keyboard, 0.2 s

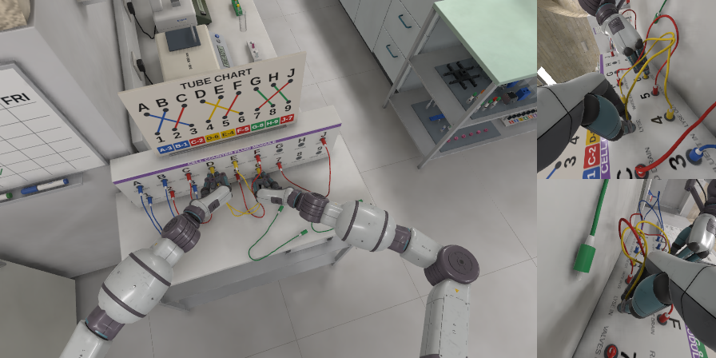R -26 1056 526, -31 34 89, -95 -6 -31, 0, tips 21 47 154, 25 68 156, 9 54 84. L -185 960 480, -25 35 90, -96 6 -28, 0, tips 22 -48 153, 24 -70 155, 9 -55 84. Base. Camera 2002, 0 90 44, 100 0 0

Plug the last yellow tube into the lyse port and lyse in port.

R> d1 r5 s8 thumb -1 -15 2 index -3 17 3 middle 0 0 7 L> d3 r3 s7 thumb 0 13 1 index -1 -10 2 middle 0 1 5 B 1 0 0.0
